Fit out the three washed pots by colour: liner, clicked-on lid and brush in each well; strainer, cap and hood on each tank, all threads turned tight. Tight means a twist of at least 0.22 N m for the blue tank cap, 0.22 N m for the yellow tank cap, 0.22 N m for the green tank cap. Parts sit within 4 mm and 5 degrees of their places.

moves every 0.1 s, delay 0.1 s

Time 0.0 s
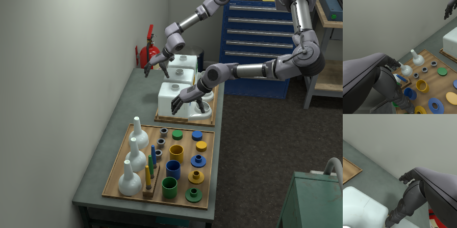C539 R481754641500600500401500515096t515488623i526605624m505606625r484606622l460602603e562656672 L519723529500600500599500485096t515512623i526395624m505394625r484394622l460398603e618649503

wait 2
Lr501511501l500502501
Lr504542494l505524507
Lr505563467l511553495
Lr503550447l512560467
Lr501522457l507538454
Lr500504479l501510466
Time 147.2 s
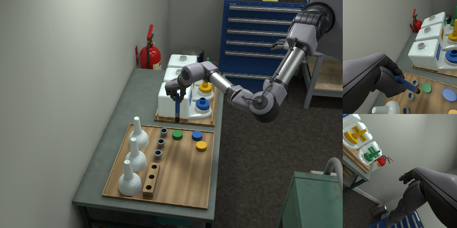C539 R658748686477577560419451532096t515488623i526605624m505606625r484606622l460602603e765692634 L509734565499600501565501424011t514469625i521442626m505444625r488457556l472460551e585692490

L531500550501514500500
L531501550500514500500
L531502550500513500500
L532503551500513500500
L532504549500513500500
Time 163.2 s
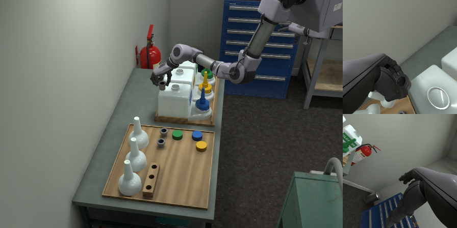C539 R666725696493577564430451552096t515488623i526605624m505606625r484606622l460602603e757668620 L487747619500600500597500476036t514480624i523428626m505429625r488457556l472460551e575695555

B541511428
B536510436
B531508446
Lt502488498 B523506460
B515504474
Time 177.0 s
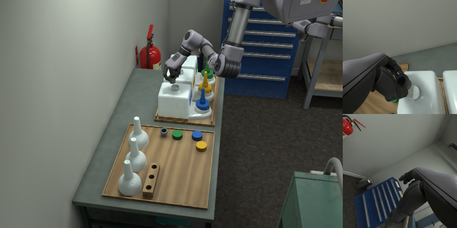C539 R677724704510577563446451568096t515488623i526605624m505606625r484606622l460602603e744669605 L502743624500600500590500544036t515479624i523427625m505428626r488458556l472461551e562692562

L513496552
L512497547
L510498539
L507499527
L503500513
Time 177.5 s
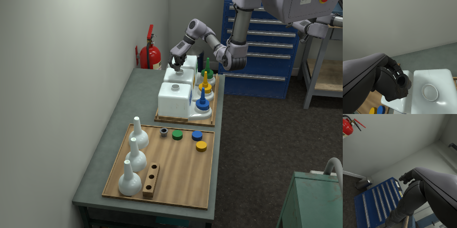C539 R677724704510577564446451568096t515488623i526605624m505606625r484606622l460602603e744669605 L509741649500600500590500544036t515479624i523427625m505428626r488458556l472461551e573700590

hold
L500500500
hold
L501500501
L503502509
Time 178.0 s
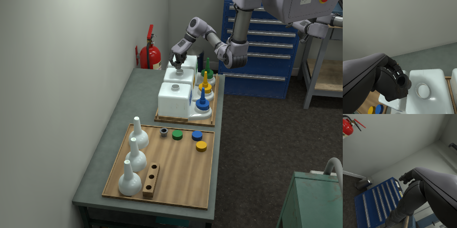C539 R677724704510577563446451568096t515488623i526605624m505606625r484606622l460602603e744669606 L509741653500600500590500544036t515479624i523427625m505428626r488458556l472461551e574700594

L505506518
L505512521
L504517518
L503517510
L501513504
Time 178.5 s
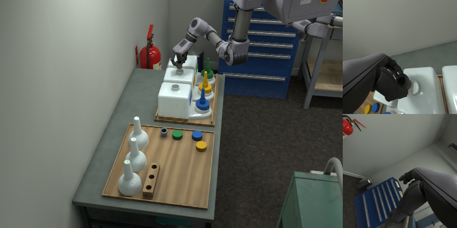C539 R677724704510577563446451568096t515488623i526605624m505606625r484606622l460602603e744669606 L511745660500600500590500544036t515479624i523427625m505428626r488458556l472461551e576700601

L500512500
L500512500
L500515500
L500518499500500499500
L500516500
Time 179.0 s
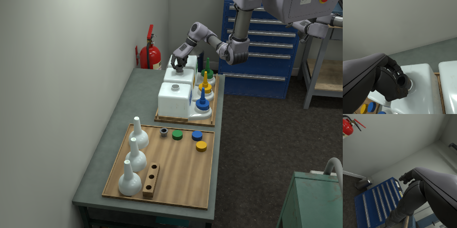C539 R677724704510577563446451568096t515488623i526605624m505606625r484606622l460602603e744669606 L512752661500600500590500544036t515479624i523427625m505428626r488458556l472461551e576700602

L500512500
L500507500
hold
hold
hold
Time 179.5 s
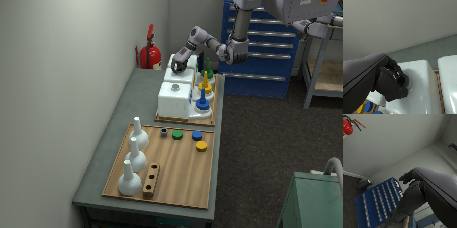C539 R677724704510577563446451568096t515488623i526605624m505606625r484606622l460602603e744669606 L512758661501600500590499544036t515479624i523428625m505428625r488458556l472461551e576700602

Lt500494499i500503500m500503499
Lt499500500i500501500m500501500
Lt500501500i500499500m500499500
hold
Lt501500500i500498500m500499500
Lt500501500m500498500
Lt500505500i500495500m500494500
Lt500506500i501494500m500493500r500501505l500501504
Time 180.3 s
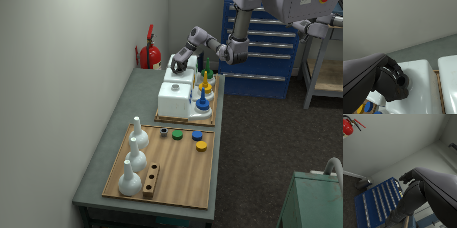C539 R677724704510577563446451568096t515488623i526605624m505606625r484606622l460602603e744669606 L512758661501600500590499544041t515482624i523425625m505426626r488458556l472461551e576700602

Lt500504500
Lr500500506l500501505
Lr500501505l500501504
Lr500501505l500501504
hold
